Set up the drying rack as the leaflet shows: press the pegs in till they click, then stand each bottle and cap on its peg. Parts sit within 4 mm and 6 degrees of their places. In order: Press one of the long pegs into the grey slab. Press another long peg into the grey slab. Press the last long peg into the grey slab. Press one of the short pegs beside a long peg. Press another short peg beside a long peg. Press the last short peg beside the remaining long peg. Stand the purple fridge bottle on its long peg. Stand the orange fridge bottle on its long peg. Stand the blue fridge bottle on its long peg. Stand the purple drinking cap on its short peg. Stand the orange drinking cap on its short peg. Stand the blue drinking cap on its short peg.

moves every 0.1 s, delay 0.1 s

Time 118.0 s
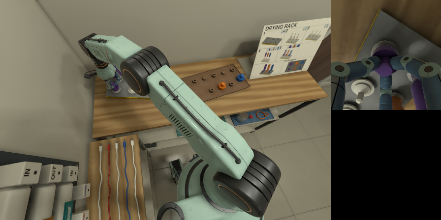C564 R427657367500600498503502600016t500483646i513507646m487508646e487569311 E486564

hold
R500502500
hold
hold
R500501500t500508496i492493495m509494495
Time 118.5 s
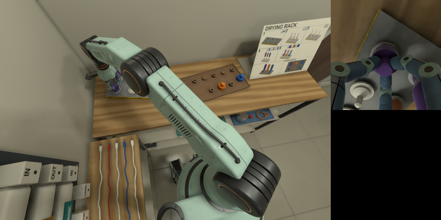C564 R427658367500600498503502600016t500482646i514507646m487508646e487570311 E486564

Rt500501500i499500500m501500500
Rt500498500i502501500m498501500
R500499500t500496500i503502500m496502500
R501491500t500493500i507504500m493504500
R503482499t500493500i507504500m493504500
R512479496t500496500i505503500
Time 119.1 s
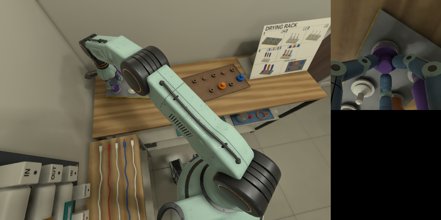C564 R427655367500600498503502600027t500477647i518510646m482510646e488569311 E486564

R524482491t500499500m498501501
R538488486
R546495484
R550499484499499500500i500500501
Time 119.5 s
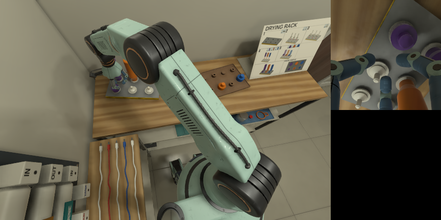C564 R440649362499600499503501600034t500475647i522512646m478512647e494553308 E486564

R551501484499497499500
R551502487500496499500
R552502491500496499500
R553502496499496499500
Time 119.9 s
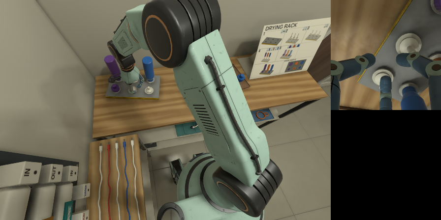C564 R462650356499600499498501600034t500475647i522512647m479512647e507536305 E486564

R552502499499496499500
R552502503500496500500
R552502506500496500500
R552502508500497499500
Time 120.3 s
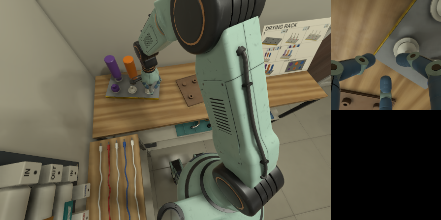C564 R485651356499600499492501600034t500475647i522512647m479512647e518529304 E486564

R552503509500496499500
R552503509500496499500
R552502510500496499500
R551502510500496499500
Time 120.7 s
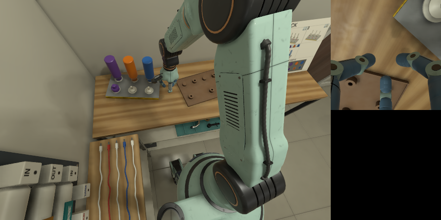C564 R509652359500600499486501599034t500475647i522512647m479512647e529526305 E486564

R551503509500496500500
R552503509501496500500
R552502509501496499500
R552502509500496499500
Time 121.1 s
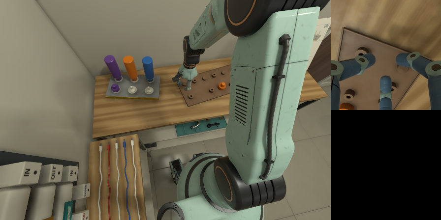C564 R532653363499600499480501598034t500475647i522512647m479512647e539525308 E486564

R551503510500496499500
R552503510500496499500
R551503510501496499500
R551503509501496500500
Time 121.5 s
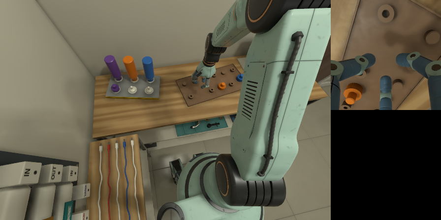C564 R555654367500600499474501596034t500475647i522512647m479512647e549526310 E486564

R552503509500496500500
R552502510500497499500
R550502509500497499500
R543502508501497499500
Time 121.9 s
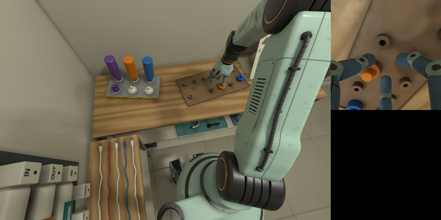C564 R578655371499600499468501595034t500475647i522512647m479512647e560530313 E486564

R532502506
R516501503
R505501501
hold
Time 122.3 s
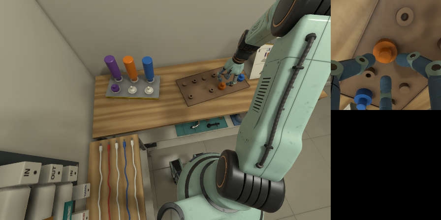C564 R589656373500600500466500594034t500475647i522512647m479512647e567533315 E486564

hold
R500506500
R500513499
R500515499
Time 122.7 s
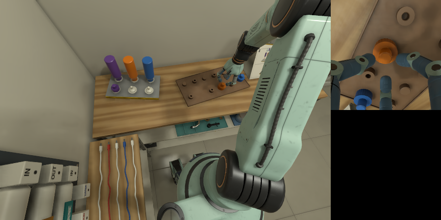C564 R589658374500600500466500594034t500475647i522512647m479512647e567534316 E486564

R500514500
R500512500
R499509500
R499505500
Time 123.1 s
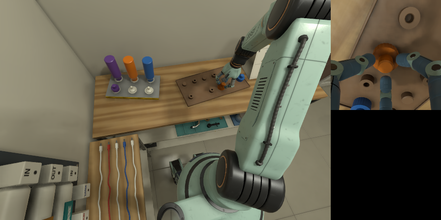C564 R589663373500600500466500594034t500475647i522512647m479512647e568537318 E486564

hold
hold
R500500500t500505500i495497500m505497500
R500501500
Rt500505500i495497500m505497500
